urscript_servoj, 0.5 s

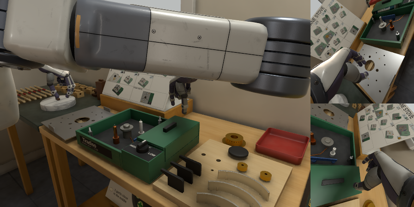R joints 68 67 -75 101 89 -50 -15, 552 -283 918, 0 0 -100, 70 71 0, 48, tips 15 4 124, 15 89 126, 6 43 74, -10 40 66, -22 39 60. L joints 95 64 -108 119 81 -40 6, 485 185 932, 0 -1 -100, -63 78 -1, 24, tips 15 -27 124, 24 -66 125, 7 -67 125, -10 -40 66, -21 -39 59. Torso joints 692. Base. Camera -119 -509 1186, 85 40 -34, 41 -91 -3
servoj([1.1821, 1.1629, -1.3145, 1.7687, 1.5575, -0.8687, -0.2593]) # right
rq_move(129) # right
set_thumb([0.015, 0.004, 0.124]) # right
set_index([0.015, 0.089, 0.126]) # right
set_middle([0.006, 0.043, 0.074]) # right
set_ring([-0.010, 0.040, 0.066]) # right
set_little([-0.022, 0.039, 0.060]) # right
servoj([1.6502, 1.1140, -1.8798, 2.0745, 1.4204, -0.6972, 0.1077]) # left
rq_move(191) # left
set_thumb([0.015, -0.027, 0.124]) # left
set_index([0.024, -0.066, 0.125]) # left
set_middle([0.007, -0.067, 0.125]) # left
set_ring([-0.010, -0.040, 0.066]) # left
set_little([-0.021, -0.039, 0.059]) # left
set_torso([0.692])
set_base([0.000, 0.000, 0.0000])

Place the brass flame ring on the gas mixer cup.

servoj([1.1554, 1.1358, -1.2046, 1.2757, 1.8655, -1.0243, -0.8216]) # right
rq_move(128) # right
set_thumb([0.015, 0.003, 0.124]) # right
set_index([0.015, 0.090, 0.125]) # right
set_middle([0.007, 0.043, 0.074]) # right
set_little([-0.021, 0.039, 0.059]) # right
set_thumb([0.015, -0.027, 0.125]) # left
set_index([0.024, -0.066, 0.126]) # left
set_base([0.000, 0.000, 0.0002])
